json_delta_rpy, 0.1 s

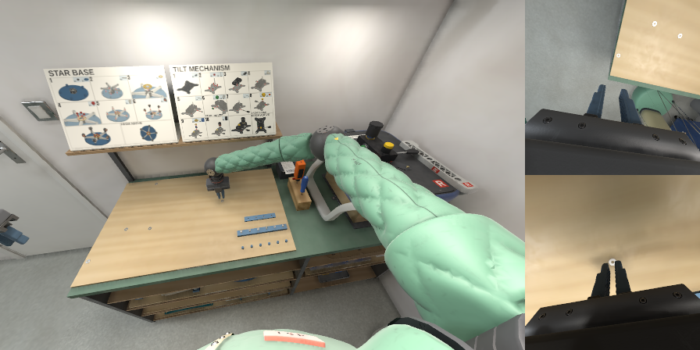R 776 157 792, 0 0 -100, 7 -100 0, 11. L 465 713 1019, 0 0 -100, 6 -100 0, 26. Base. Head -6 43. Camera 144 0 1528, 72 -8 -69, -10 -99 1

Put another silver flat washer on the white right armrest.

{"right": {"grip": 0.23}}
